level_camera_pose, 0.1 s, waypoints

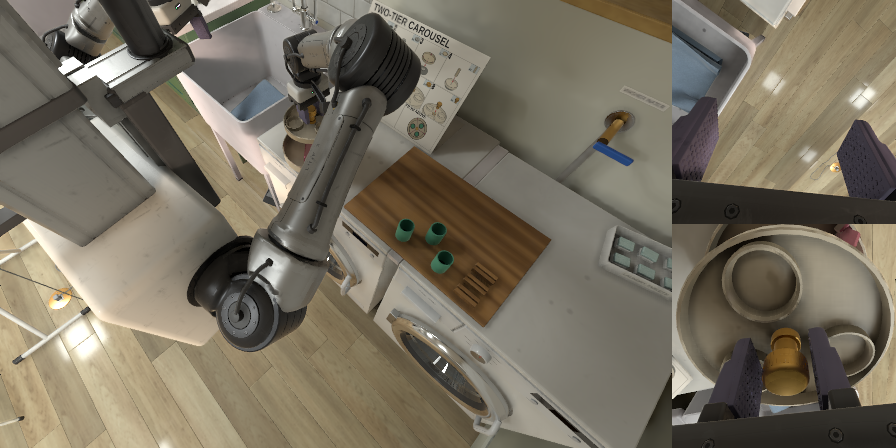R -79 587 658, 1 100 0, -78 1 -62, 38. L -369 450 750, 20 98 -7, -35 0 -94, 94. Base. Camera 770, -2 88 47, 100 2 0
R480647414501600500422501438038 L408613438520598493465500406094 B500500500

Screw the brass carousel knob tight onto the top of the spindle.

R480647415501600500436501424038
